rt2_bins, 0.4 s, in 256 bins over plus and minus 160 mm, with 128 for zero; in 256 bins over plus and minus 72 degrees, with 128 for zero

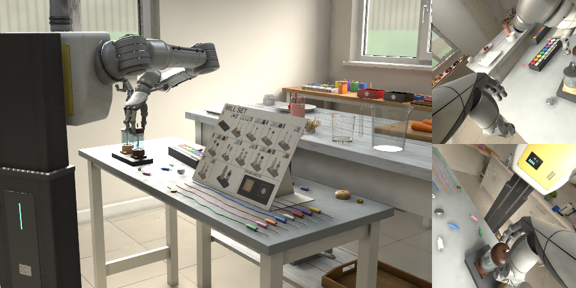R 478 -2 140, 0 0 -100, -100 8 0, 60, tips 12 12 134, 26 88 136, 8 89 135, -11 45 65. L 702 235 221, -3 -1 -100, -53 85 0, 61, tips 12 -12 134, 25 -89 135, 7 -89 135, -11 -44 71. Base. Camera -1281 -1116 529, 89 39 -22, 40 -92 0

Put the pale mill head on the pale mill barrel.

0 128 131 133 128 128 128 105 128 128 128 128 128 128 127 128 128 128 128 131 128 128 128 128 128 128 106 128 128 128 128 128 128 128 128 128 128 128 128 128 128 128
